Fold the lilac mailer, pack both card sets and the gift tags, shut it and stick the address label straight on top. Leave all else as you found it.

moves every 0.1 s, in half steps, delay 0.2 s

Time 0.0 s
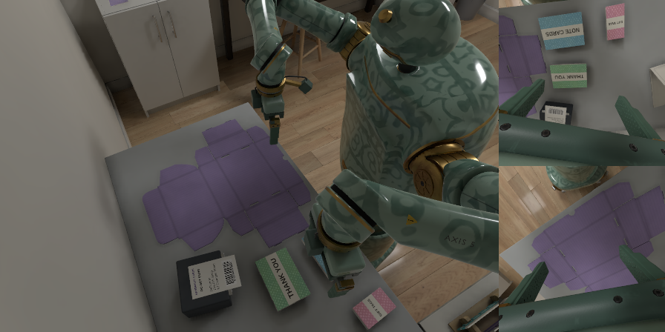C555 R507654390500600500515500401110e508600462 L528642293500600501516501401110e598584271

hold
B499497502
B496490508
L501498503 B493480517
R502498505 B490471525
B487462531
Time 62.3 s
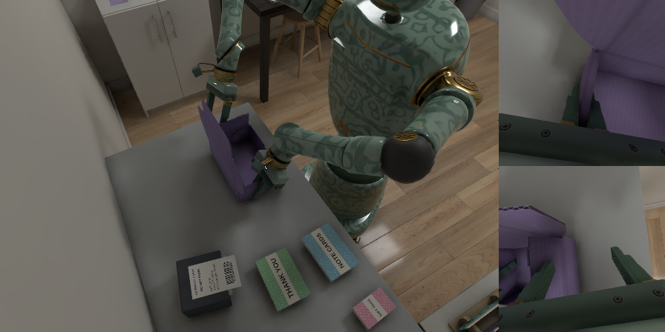C555 R465676419470585458447522582087e492606509 L495698363453585477455500589009e568615332

R523538470517512514492
R517550480512508508500
R512556489507506504482
R505550497
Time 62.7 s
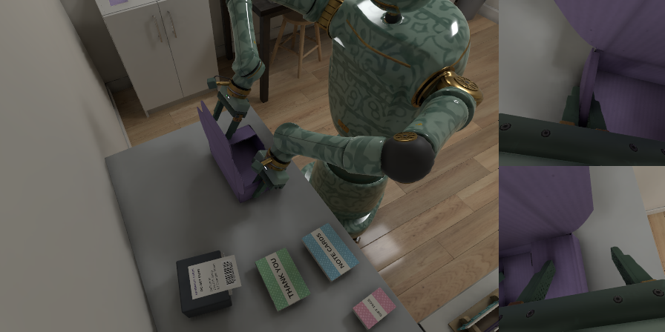C555 R470680411454585473454504589080e493602490 L495698362454586477455500589009e568615332

R503542500503500500486
R499532502
R497524503501500498486
R497516503500500500500
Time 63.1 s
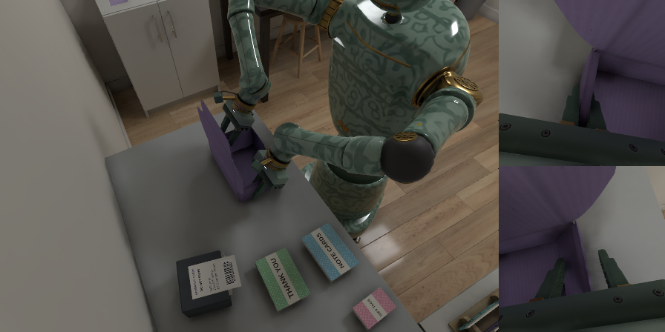C555 R471690409452584476456500590048e492607483 L495698363454586477455500589009e568615332

R495510503499500502489
R493508505
hold
R491506508
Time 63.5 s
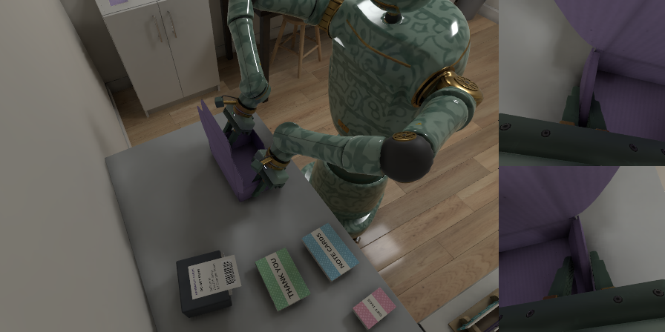C555 R471693408452584475455501589026e491609482 L495698363454586477455500589009e568615332

R491502508504502501474e504492493
hold
hold
hold
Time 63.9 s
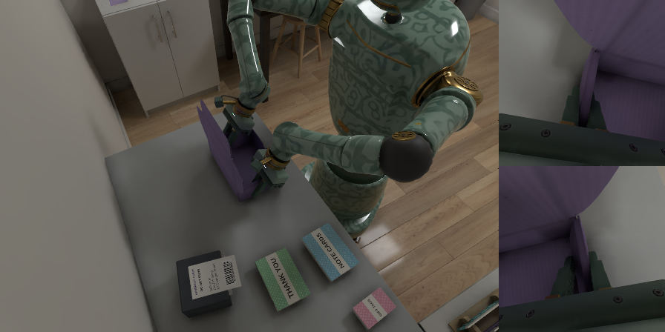C555 R471693408452584474455502589022e491609483 L495698363454586477455500589009e568615332

hold
hold
hold
hold
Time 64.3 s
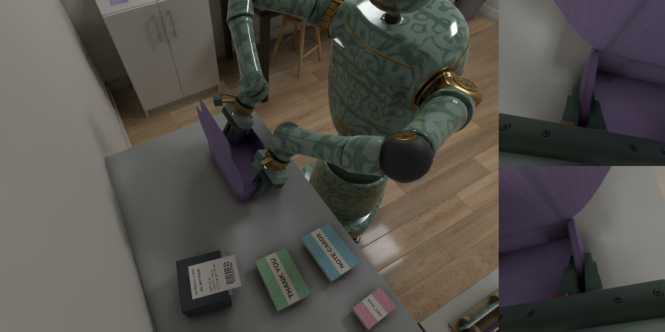C555 R470692409452584474455502589009e491608483 L495698363454586476455500589009e568616332

R497514503500502500497
R497522503
R499528504
R499536504503502500508
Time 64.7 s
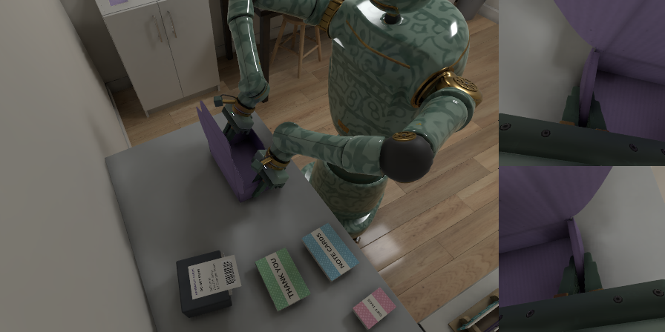C555 R470693409451583475455500589009e491608482 L495698363454586476454500589009e568616332

R499538504
R497528503
R497524503500502500500
R496520502
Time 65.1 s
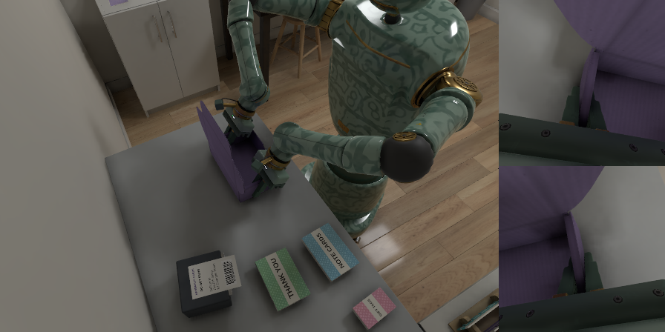C555 R471696409451584476455500589010e491610481 L495698363454586476454500589009e568616332

hold
hold
R493502502500500503518 L497492500500500503518
R493486502500498500500 L496480505500500500500
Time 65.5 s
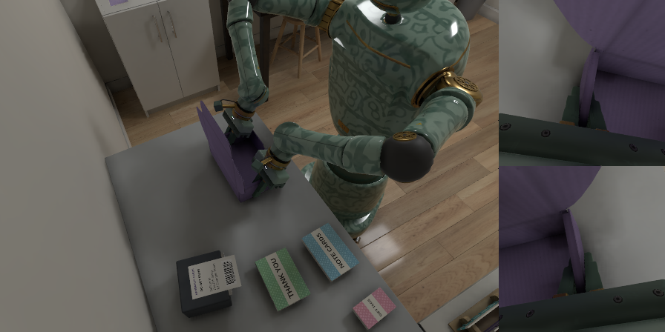C555 R471697409453585476455500589010e491611481 L495698363454586476454500589009e568616332

R494466498499498502500 L497464503500500500500
R502450494 L500452503e512468502
R508434488 L504436498e520456498
R507428485498502499500 L504426495500502503500e527458496
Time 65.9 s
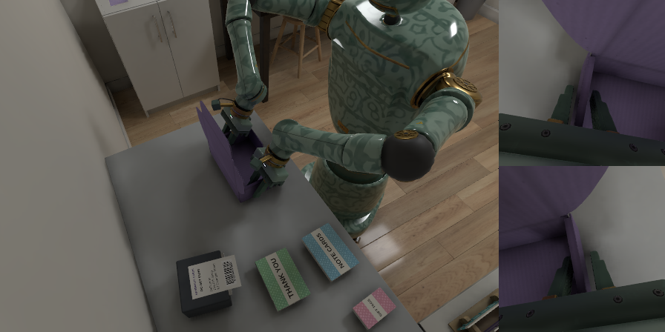C555 R470694409455586476454500589028e491609483 L495695363455586476454500589027e568613332

R503440490497504492500 L506438490500508506500e537468484
R500460500493508486500 L510458485502516510500
R495474509488512477500 L515470476501526517500
R490476515485516469500 L517470470502536523500
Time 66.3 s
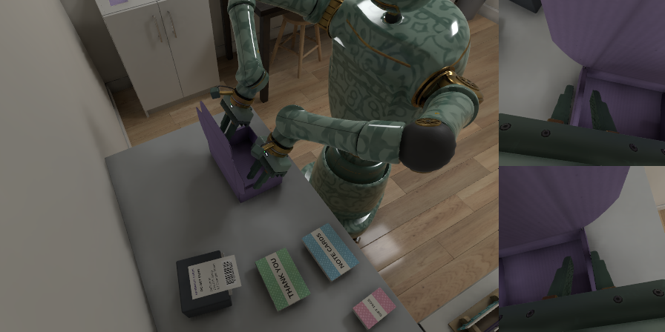C555 R471682407455586476455501589028e493602484 L495683362453585477455499589027e574605331

R487478521480520462500 L523470464504542527500
R486478525477524456500 L527468460505546531500
R485476527476524454500 L525470461504548532500
R484476525476524454500 L520472464504548529503
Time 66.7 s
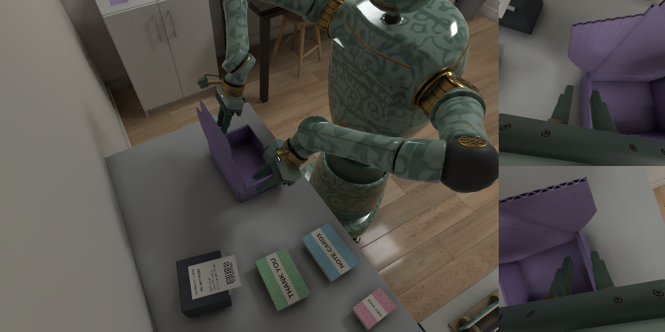C555 R470676409472591470467520592028e491605494 L499675356437577492479493598027e590608320

R485478524478522458500 L509478474505544525500e569536480
R486482522480520462500 L498484480505540522500e540536487
R487484521481518463500 L493490484503538518504e522544490
R489484519482518466500 L489494485503538518500e508558491
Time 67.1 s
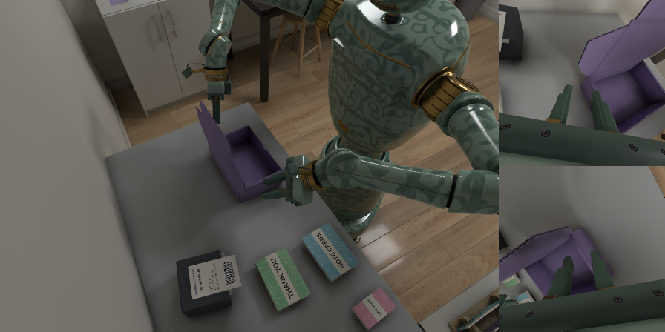C555 R467671415495590457493543590028e490613506 L503670349424563518514489598030e611617312

R489484519483518467500 L488496490503538518500e502570491
R487484521481518463500 L487496491503542518503e488572495
R485484521478520458500 L484496491504548520500
R479484519476524454495 L481494492505554522504
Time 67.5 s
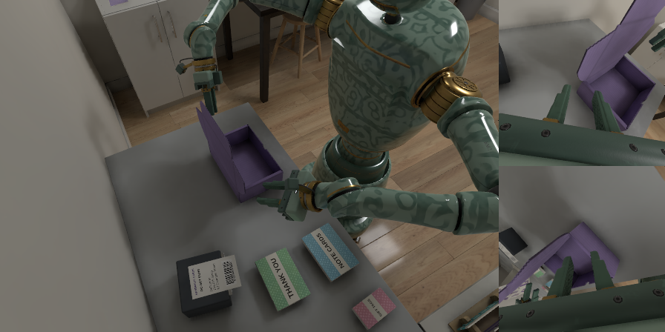C555 R464668419510583445517553583028e489619514 L501668346425552540541489590034e613628310

R478488513475526452500 L481494492506556524500
R479488509475524452490 L481492492506552524500
R480490504476524454500 L484494491504542520500
R482490503476524454496e504532511 L486496498503532515503
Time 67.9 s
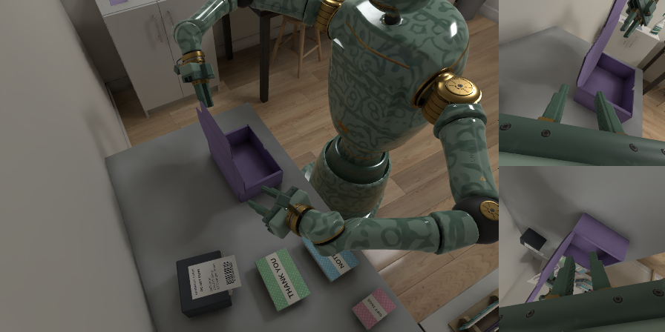C555 R460665422524566429547556568023e490627519 L497668343439540568572494569041e604640311

R480492502475524452500 L487498510501524511500
R480492502475524452496 L481498528500516506500
R483494501475526452500 L472500552500508503500
R484490500476526454500 L462498573
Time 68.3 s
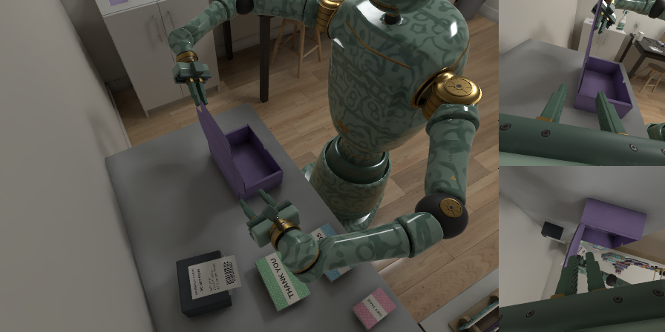C555 R456662423530543415574545549014e490634521 L494667343453532583587501549044e590643316

R486488501475524452500 L458498583
R486490501477522456490 L461498577
R487492500480520462500 L469500558
R489492491483516470500 L483500535500500500460
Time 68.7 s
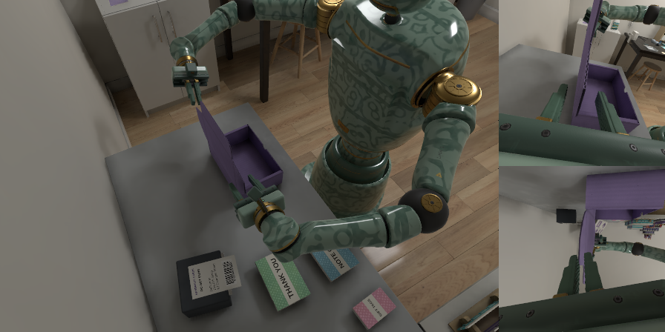C555 R452661423524518405593523528009e492642524 L486667357456531584589502546044e583644319

R490494484488512480500 L494500516500500500460
R489496470493508489500 L500500503500498500460
R486498454497504495500 L501498498500498500488
R492498448
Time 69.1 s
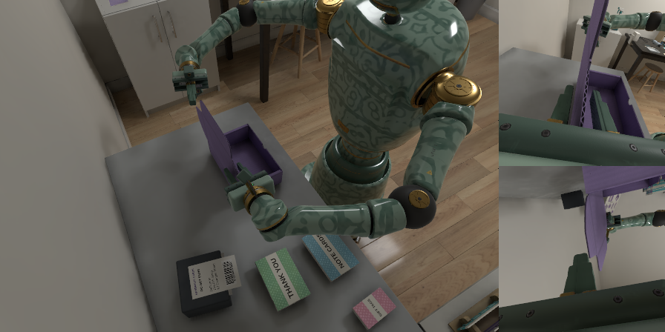C555 R449660422515502401599505516000e493647525 L482667365456531584589502546028e579645322

R505498454
R520498464
R530498471
R531498485500498500510
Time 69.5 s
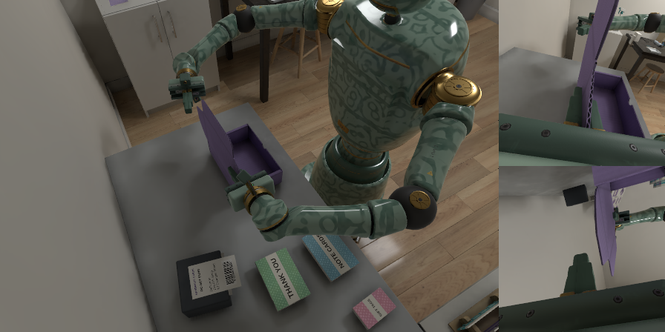C555 R447659413513500401599501513000e490649518 L482667365456531584589501546003e580645321

R532500506500492500508
R527500518500488500527
R522500514500486500500
R516498503500484500537
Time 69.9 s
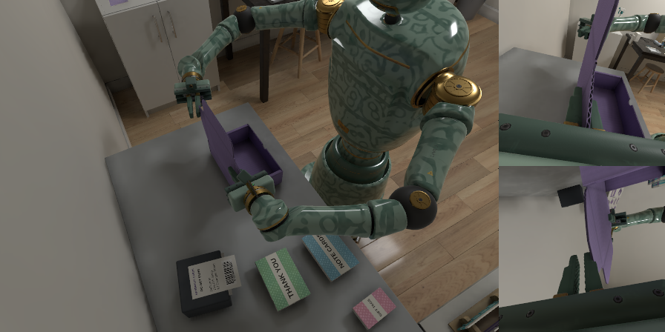C555 R452659408514500401599501514009e491649518 L482667365456531584589501546003e580645322

R515498495500480500500
R520498483500476500515
R527500471500472500500
R533500458500472500500
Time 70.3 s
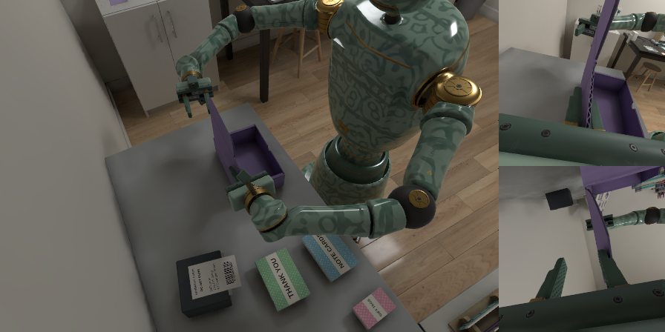C555 R456659410526500403597502526049e490649516 L483667365457531585590501544004e579645322

R537498450500476500500
R537498447500484500485
R531498448
R526498454500498500479
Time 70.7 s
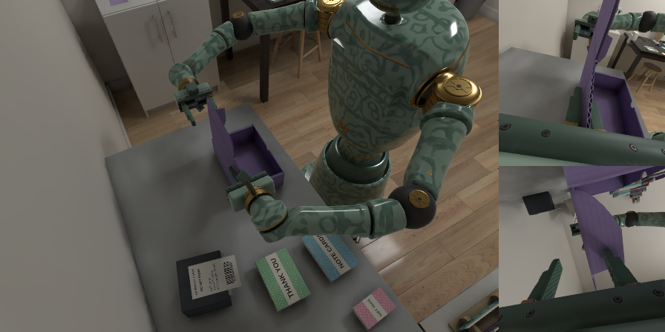C555 R462660403543500410590502543064e488649504 L482667365457531585589501545003e579645322

R521498463e498494477
R516498475500500500467
R508498488
R505500497500500500500
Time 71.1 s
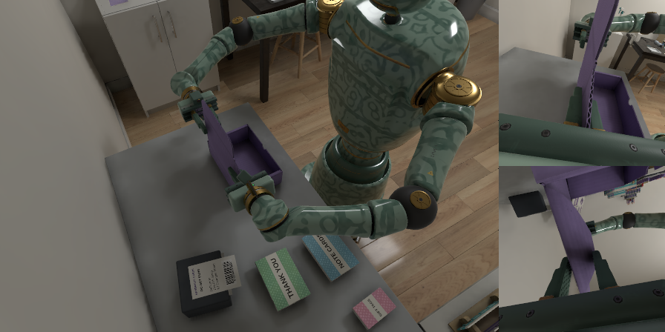C555 R467660394547500411589501547033e487649497 L482667365455531584588501547003e580645321

hold
hold
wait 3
L497500503500500500525
hold
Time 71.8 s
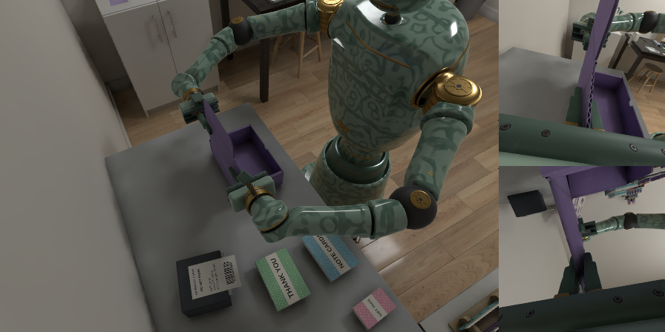C555 R468659393546500411589502546008e487648497 L482667365456531584589501546003e580645321

hold
hold
L505498494
L515498476
L529498451499498502500
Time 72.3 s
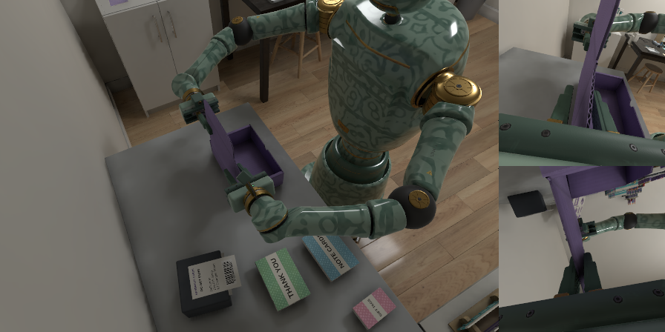C555 R468660392546500411589502546008e487648497 L482667365456531584589501546028e579645322

L541498424e535488480
L549498415
L546496424498502499500
L544498443491500495507
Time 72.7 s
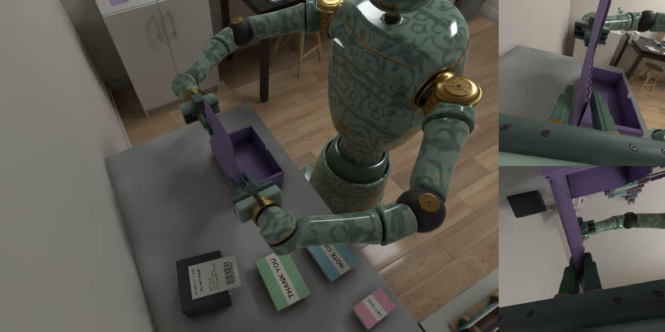C555 R468660392546500411589502546008e487648497 L487667355455531584589502546028e584644319

L541496464484500491500
L549498476473500485512
L562498479461500478500
L573500476452498473514
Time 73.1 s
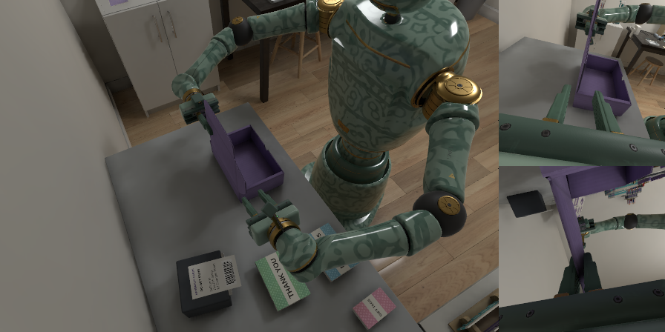C555 R468660392546500411589502546008e487648496 L496667342456537582589502546035e591641316

L580500474449498470500
L583508468448498469514
L584518464448500469500
L584528456448500469515e538458498
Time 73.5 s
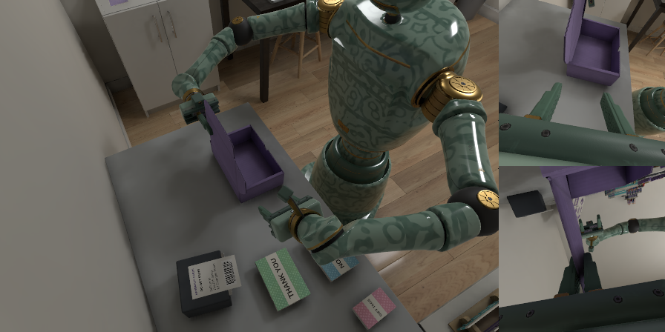C555 R468660392546500411589502546008e487648496 L510667337464567565588501547061e602630312

L587538450448500469500e537464500
L588544446446498467514
L585546446448498469500
L571540453457500474506
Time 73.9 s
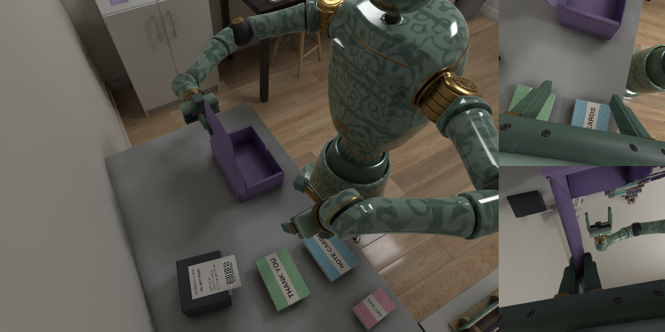C555 R468660392546500411589502546008e487648497 L525671329478590539588500548090e611622311

L554528464467500480500
L534516479479500487500
L515508492490500494500
L504502498
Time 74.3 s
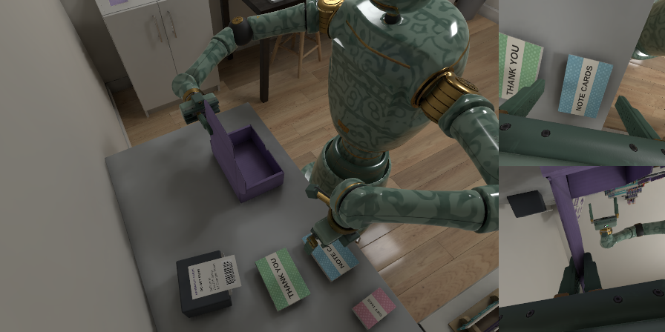C555 R468660392546500411589502546008e487648497 L542680318497600505587500549110e616620311

hold
hold
L503516500
L505536497
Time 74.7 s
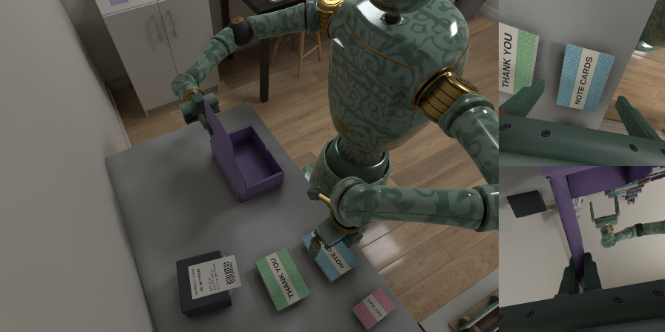C555 R468660392546500411589502546008e487648497 L543681316500600500587500549110e617619311

L508556494
L505564494
L504558495
L503542500500500500474
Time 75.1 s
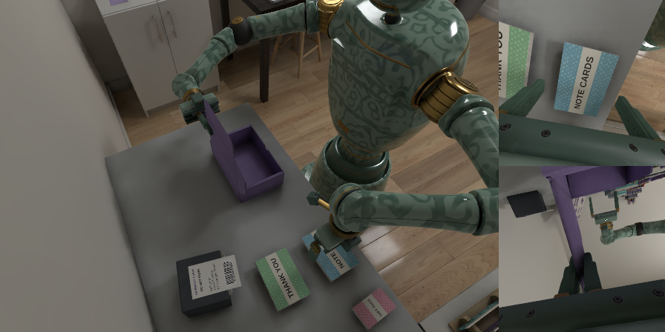C555 R468660392546500411589502546008e487648497 L544686316500600500587500549110e617622311

L502522501
hold
hold
hold
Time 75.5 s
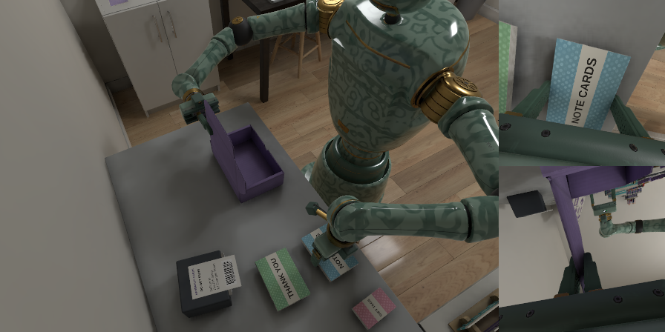C555 R468660392546500411589502546008e487648497 L545697315500600500587499549089e616626310

hold
L502486501
L500466503
L494450508
L487448515500502500500
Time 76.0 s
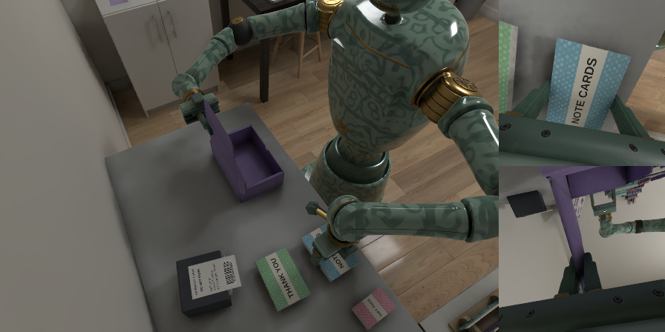C555 R468660392546500411589502546008e487648497 L545697315501600500587499549089e616625310

L476454525
L467464535500502500500e465472507
L453470552500502500500
L439470566
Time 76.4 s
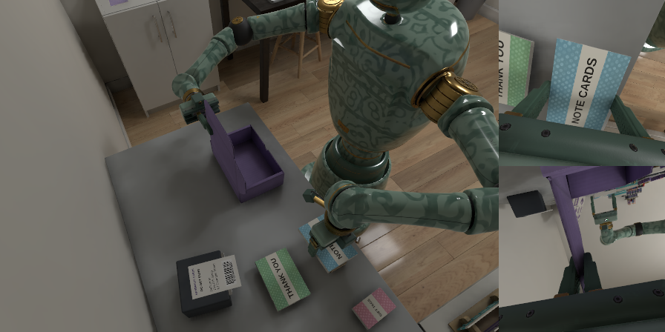C555 R468660392546500411589502546008e487648497 L541686319500600500588500548089e614622311

L431470575500502500500
L430472577500504500500
L430474579
L430476582
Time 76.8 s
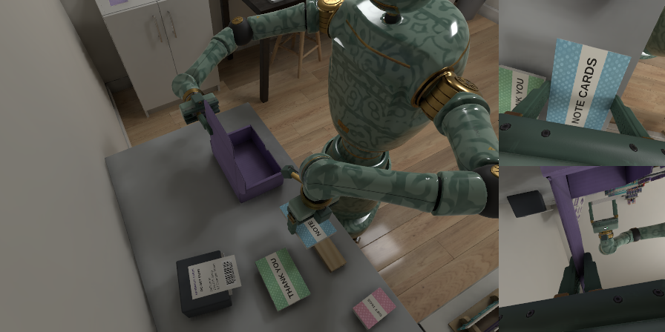C555 R468660392546500411589502546008e487648496 L528680333501600500588499547089e601616314

L433480585500502503500
L438486589
L442494593
L444498594500500500500
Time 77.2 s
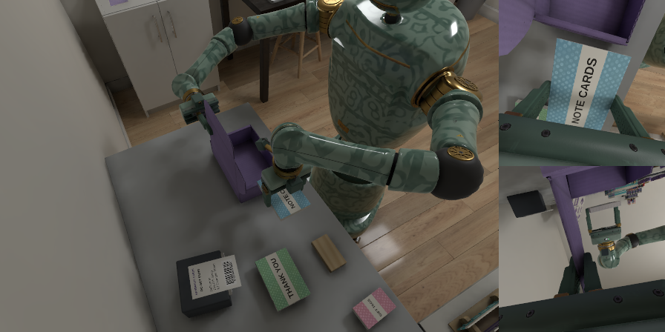C555 R468660392546500411589502546008e487648496 L514676350500600500589500545089e584613322

L445500595
L445500595
L448500592
L450502586
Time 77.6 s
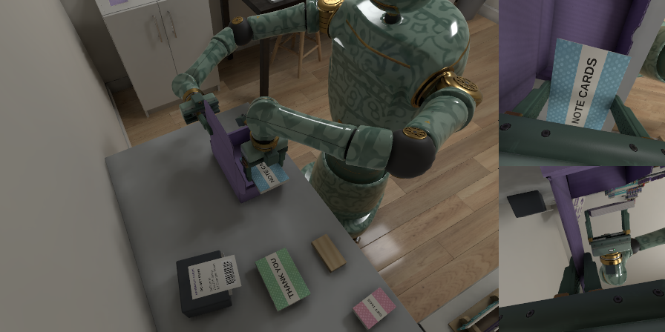C555 R468660392546500411589502546008e487648496 L502676370501600500589499545089e568613333

L460506568
L470510551
L481522531
L489536519
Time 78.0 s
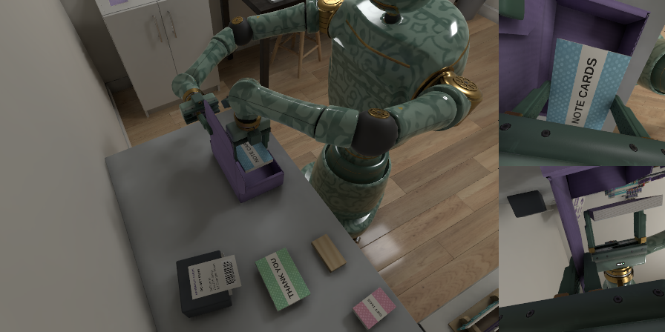C555 R468660392546500411589502546008e487648496 L494677385501600500589499545089e556614347

L494554508
L497566500
L500572497
L501566498
